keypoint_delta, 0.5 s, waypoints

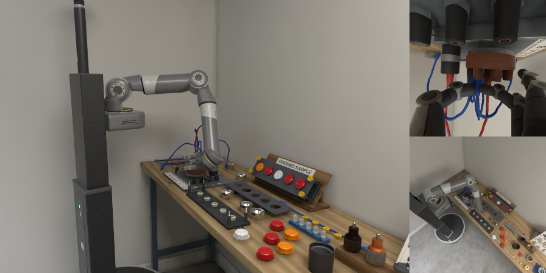R -14 459 1696, -19 31 93, -98 1 -20, 7, tips 0 -16 157, 30 94 176, 0 14 160, -30 94 176. Base. Camera 558, 0 18 98, 100 -1 0

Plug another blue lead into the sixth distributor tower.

R501507499493500499507500502t500505498i500500500m500491497r500500500 B500500500
